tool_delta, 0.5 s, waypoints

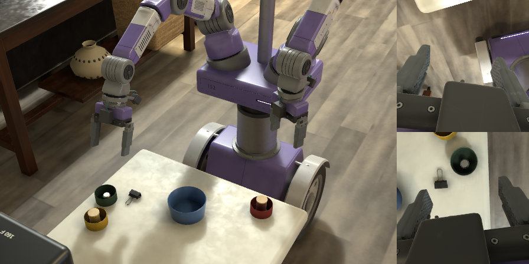R -274 895 1143, -17 93 -34, -89 0 45, 94. L 224 857 1134, 0 100 0, -55 0 84, 87. Camera 1059, -1 60 80, 100 2 0

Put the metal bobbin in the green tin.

R500500501500500500500 L500500500500500500507
